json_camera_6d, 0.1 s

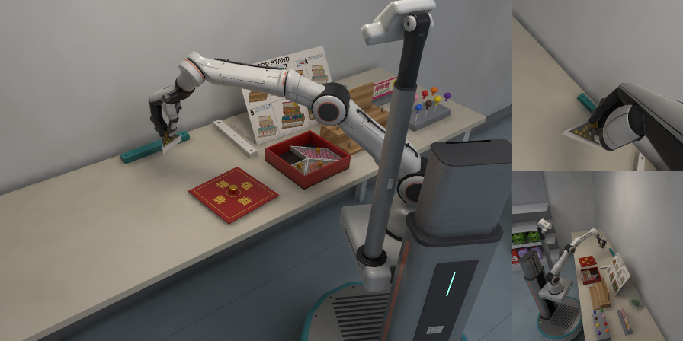R -300 -133 1681, -1 81 59, -78 -37 50, 4, tips 21 53 176, 34 80 178, 8 78 177, -14 61 80, -31 59 72. Base. Camera 1045, 1 -81 -58
{"arm": {"position": [-0.300, -0.133, 1.681], "rotation": [-0.623, 0.451, -0.639, -0.782, -0.373, 0.499], "gripper": 0.004, "thumb": [0.021, 0.053, 0.176], "index": [0.034, 0.080, 0.178], "middle": [0.008, 0.078, 0.177], "ring": [-0.014, 0.061, 0.080], "little": [-0.031, 0.059, 0.072]}, "base": [0.000, 0.000, 0.000]}

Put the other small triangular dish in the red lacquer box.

{"arm": {"position": [-0.300, -0.133, 1.681], "rotation": [-0.623, 0.452, -0.638, -0.782, -0.374, 0.498], "gripper": 0.000, "thumb": [0.022, 0.064, 0.173], "index": [0.032, 0.073, 0.176], "middle": [0.008, 0.074, 0.176], "ring": [-0.015, 0.061, 0.079], "little": [-0.030, 0.059, 0.072]}, "base": [0.029, -0.042, 0.001]}
